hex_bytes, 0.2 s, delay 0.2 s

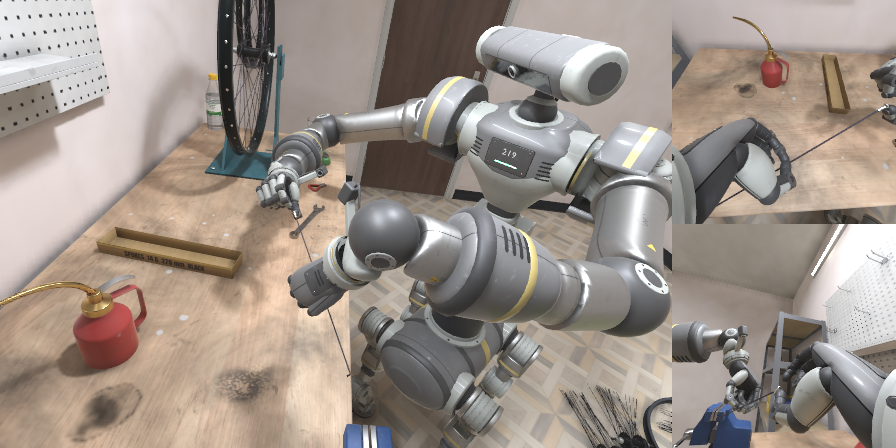R -31 316 510, 36 34 -87, -41 -78 -47, 5, tips 14 27 91, 15 52 92, 6 37 62, -9 34 55, -19 34 49. L 23 368 398, 20 74 64, 86 -45 25, 0, tips 15 -33 90, 17 -43 92, 5 -37 57, -8 -34 51, -18 -34 47. Camera 1413, 7 54 84, 99 -13 0

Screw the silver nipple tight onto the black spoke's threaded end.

8118058037F97F52CFEF2800800800800800800800800800800800800800800800801800800800800800FFF800800800800800800800800800800800800800800800
